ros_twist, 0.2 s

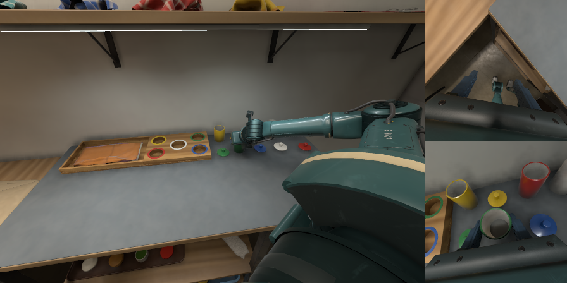R 464 -551 46, 58 -39 -71, -55 -84 1, 56. L 417 239 139, 14 0 -99, 0 -100 0, 80. Base. Head -42 36. Camera 94 -59 483, 60 -54 -59, -67 -74 0

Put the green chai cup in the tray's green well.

right_twist: {linear: {x: -0.001, y: -0.002, z: 0.000}, angular: {x: 0.00, y: 0.00, z: 0.00}}
right_gripper: {position: 0.048}
left_twist: {linear: {x: 0.000, y: 0.000, z: 0.000}, angular: {x: 0.00, y: 0.00, z: 0.00}}
left_gripper: {position: 0.080}
cmd_vel: {linear: {x: 0.000, y: 0.000}, angular: {z: 0.00}}
head: {pan: 0.00, tilt: 0.00}
